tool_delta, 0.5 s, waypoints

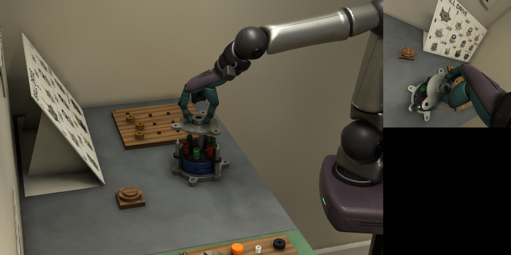R 36 707 1352, -1 100 0, -96 -1 26, 26, tips 15 26 124, 24 66 125, 7 67 125, -10 43 56, -22 41 51. Base. Camera 844, 1 48 88, 100 -3 0

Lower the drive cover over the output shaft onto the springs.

R496489501500500500485t503533487i497483494m499483493r500500500l500501500 B500501500
